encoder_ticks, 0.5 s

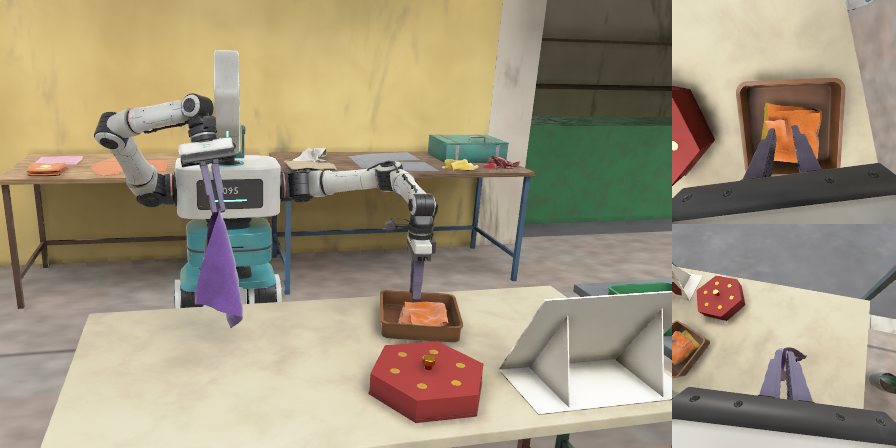R joints 138 18 -106 73 -62 82 49, 547 -56 1186, 43 15 -89, 10 -99 -12, 9. L joints 116 60 -121 69 105 -87 -96, 507 495 907, 0 0 -100, -98 19 0, 29. Torso joints 285. Base. Camera 2008 -117 1606, -93 23 -30, 23 97 4
3617,2253,844,2876,1345,2978,2601,9,3369,2730,670,2829,3241,1054,954,29,285,0,0,2048

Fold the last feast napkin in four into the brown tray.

3618,2253,844,2876,1345,2978,2601,5,3368,2730,670,2828,3241,1054,954,29,285,0,0,2048
